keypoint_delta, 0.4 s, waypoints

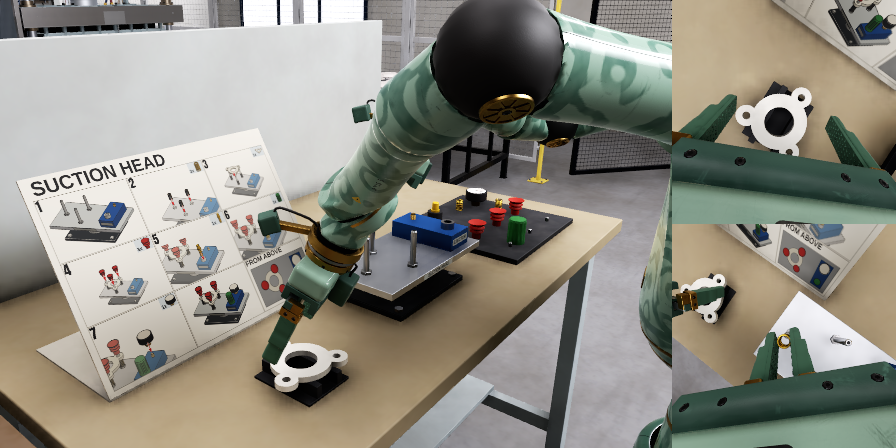R 54 318 890, -44 89 -8, -16 1 99, 16. L -58 409 701, -40 91 13, 33 0 95, 110. Base. Camera 482, 0 35 94, 100 0 0

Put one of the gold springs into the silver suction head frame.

R494514501499501504500501495 L500500500 B500500500
